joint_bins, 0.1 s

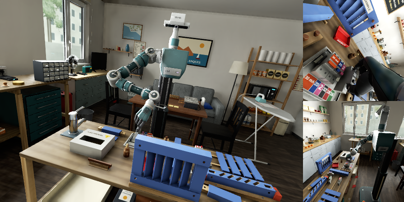R joints 40 45 -81 116 8 -94 77, 436 -175 102, -7 -33 -94, 98 -20 0, 25, tips 15 19 124, 15 74 126, 6 45 63, -10 43 56, -22 41 51. Torso joints 896. Base. Camera 1271 -149 546, -96 3 -29, -1 99 14

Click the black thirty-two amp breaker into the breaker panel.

127 121 127 119 126 128 128 26 128 128 128 128 128 128 128 128 128 128 128 128 128 128 128 128 128 128 128
